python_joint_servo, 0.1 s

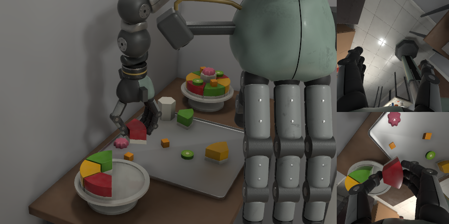R joints 90 46 -118 87 -64 1 -74, 539 -333 138, -2 -2 -100, -90 -43 3, 42, tips 0 -30 144, 23 27 147, 0 29 147, -23 26 146. L joints -10 137 23 116 -71 43 -132, 430 358 515, 0 0 -100, 0 -100 0, 126, tips 0 76 145, 23 -74 147, 0 -74 147, -23 -74 147. Torso joints 862. Base. Camera 542 699 741, -7 -88 -47, -100 6 4
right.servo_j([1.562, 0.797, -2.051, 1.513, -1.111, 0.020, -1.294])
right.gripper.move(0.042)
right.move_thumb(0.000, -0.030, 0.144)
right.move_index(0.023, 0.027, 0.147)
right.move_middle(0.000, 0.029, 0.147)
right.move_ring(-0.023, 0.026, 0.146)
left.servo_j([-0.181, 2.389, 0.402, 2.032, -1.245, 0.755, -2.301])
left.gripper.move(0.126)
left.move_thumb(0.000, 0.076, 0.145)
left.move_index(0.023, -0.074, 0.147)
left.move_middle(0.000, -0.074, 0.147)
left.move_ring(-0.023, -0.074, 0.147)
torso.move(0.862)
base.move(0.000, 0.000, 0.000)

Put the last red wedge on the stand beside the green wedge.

right.servo_j([1.583, 0.691, -2.087, 1.480, -1.090, 0.045, -1.609])
right.gripper.move(0.027)
right.move_thumb(0.000, -0.028, 0.144)
right.move_index(0.023, 0.025, 0.147)
right.move_middle(0.000, 0.028, 0.147)
right.move_ring(-0.023, 0.024, 0.146)
left.servo_j([-0.180, 2.388, 0.402, 2.033, -1.245, 0.755, -2.301])
